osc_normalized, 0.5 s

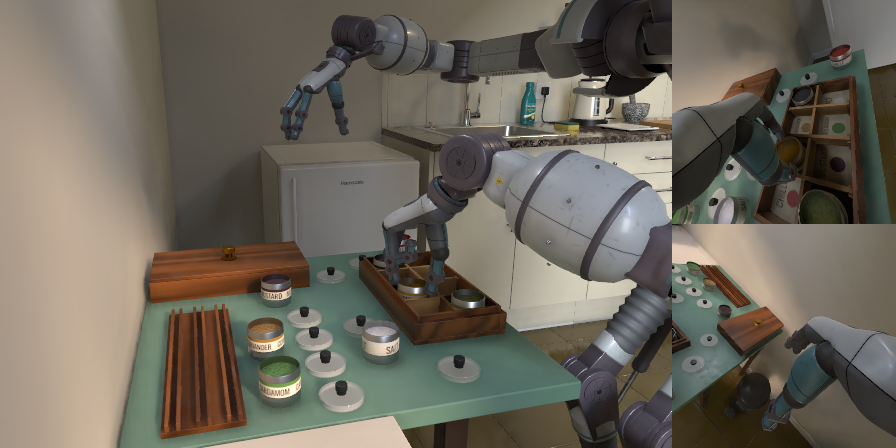R 659 -417 1053, 1 0 -100, 94 34 1, 119, tips 21 -14 152, 30 130 154, 6 130 155. L 600 34 842, 0 0 -100, -58 82 0, 33, tips 21 -21 153, 22 -92 155, 9 -55 78. Base. Camera 940 857 1196, -23 -93 -28, -97 25 -1

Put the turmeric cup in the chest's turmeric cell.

[0.000, 0.000, 0.000, 0.000, 0.000, 0.000, -1.00, 0.000, 0.000, 0.000, 0.000, 0.000, 0.000, 0.000, 0.000, 0.000, 0.000, 0.000, 0.014, 0.000, 0.000, 0.000, 0.37, 0.000, 0.018, 0.000, -0.001, -0.031, 0.001, 0.000, -0.005, 0.009, 0.000, 0.000, 0.000]
